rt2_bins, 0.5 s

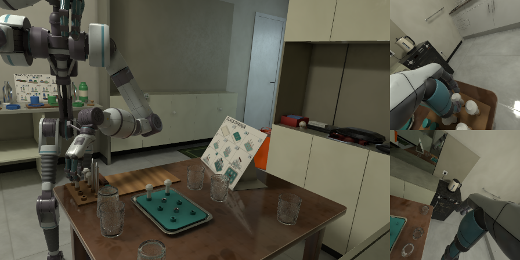R 683 123 620, 0 0 -100, 100 0 0, 119, tips 21 -14 152, 30 130 154, 6 130 155. L 465 96 76, -1 0 -100, -94 33 2, 20, tips 22 -37 152, 34 -78 154, 9 -77 154. Base. Camera 1634 207 572, -92 31 -24, 30 95 7

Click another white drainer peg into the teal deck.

0 128 128 128 128 128 128 0 128 128 128 128 128 128 128 128 128 128 128 128 128 128 128 245 128 128 128 128 129 128 128 130 128 128 128 128
